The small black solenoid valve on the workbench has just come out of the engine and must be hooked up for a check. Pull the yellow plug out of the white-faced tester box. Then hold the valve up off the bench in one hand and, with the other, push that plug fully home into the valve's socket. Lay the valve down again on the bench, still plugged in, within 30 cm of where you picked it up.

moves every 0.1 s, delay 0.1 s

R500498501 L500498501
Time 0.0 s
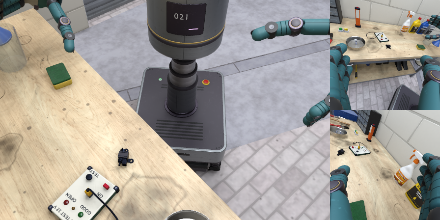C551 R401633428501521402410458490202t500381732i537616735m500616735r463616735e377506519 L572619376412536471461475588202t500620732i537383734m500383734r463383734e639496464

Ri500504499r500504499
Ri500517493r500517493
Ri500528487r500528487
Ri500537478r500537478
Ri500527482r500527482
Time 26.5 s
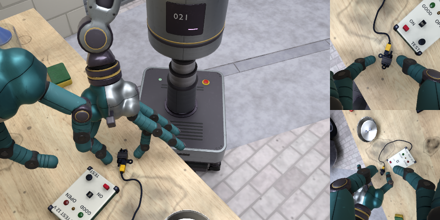C551 R451623324536593490410532471046t500462731i537664707m500536735r463664707e410532444 L469684359511593464402504482060t500549731i537337708m500460734r463337708e504517447

Lt500504502m500501500
Lt500503502
Lt500502502
Lt500501501
Lt500501501
Lt500501501
Lt500500501
Lt500500501
hold
Lt500499500
hold
L502501502t500499500
L502493502t500499500
L502484503t500498500
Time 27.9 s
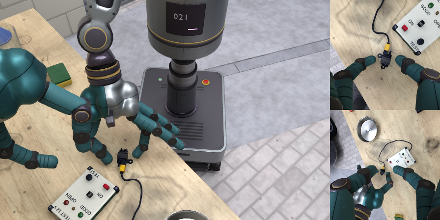C551 R451623324537593490410532471046t500462731i537664707m500536735r463664707e410532444 L469684359511593464402504482056t500545733i537336707m500461734r463336707e504516447

L500477504t500498499
L499475506t500497499
L499472507
L499469507e508485506
L498465508e509483508
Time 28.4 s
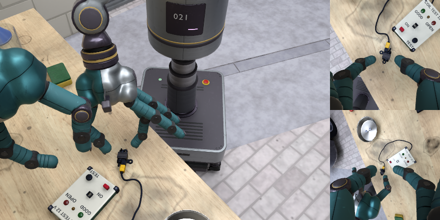C551 R451623324537593490410533471046t500462731i537664707m500536735r463664707e410532444 L468670362511592464402504482053t500542732i537336707m500461734r463336707e508506451

L498464510t500499500e511483507
L499469509e509487505
L500477506e506493502
L500488504
hold
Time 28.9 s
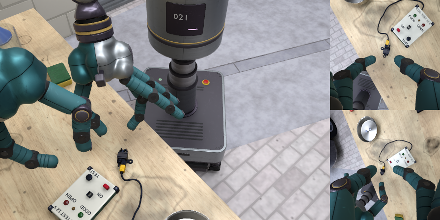C551 R451623324537593490410532471046t500462731i537664707m500536735r463664707e410532444 L467656365511593464402505482052t500542732i537336707m500461734r463336707e513497456

hold
hold
L501497501
hold
L501497501
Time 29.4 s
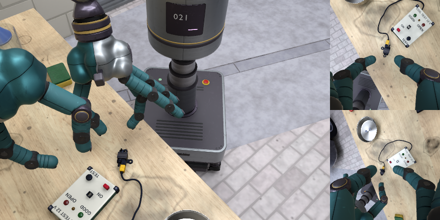C551 R451623324536593490410532471046t500462731i537664707m500536735r463664707e410532444 L467656365511593464402505482052t500542732i537336707m500461734r463336707e513498456

L501497502
hold
hold
L502498501
hold
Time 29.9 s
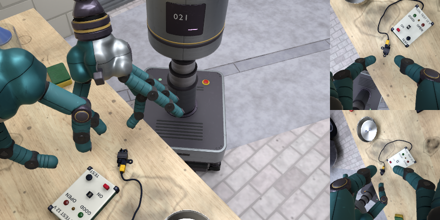C551 R451623324537593490410532471046t500462731i537664707m500536735r463664707e410532444 L467656366511593464402505482052t500542732i537336707m500461734r463336707e513497456

hold
hold
hold
hold
hold
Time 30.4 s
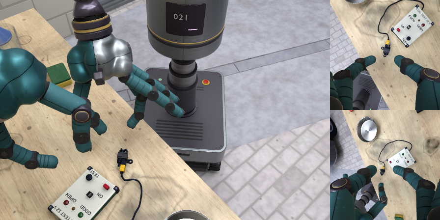C551 R451623324536593490410532471046t500462731i537664707m500536735r463664707e410532444 L467656366511593464402505482052t500542732i537336707m500461734r463336707e513497456

done
